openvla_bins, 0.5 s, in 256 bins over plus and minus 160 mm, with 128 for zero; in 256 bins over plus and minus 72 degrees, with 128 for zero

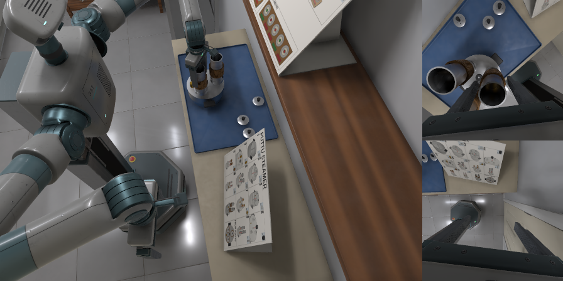R -136 220 721, 3 46 89, 1 89 -46, 128. L -52 -288 1280, 4 47 88, -42 81 -41, 84. Base. Camera 1209, -4 -47 -88

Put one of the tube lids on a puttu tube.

128 128 128 128 128 128 255 138 112 76 128 128 128 168 128 128 128
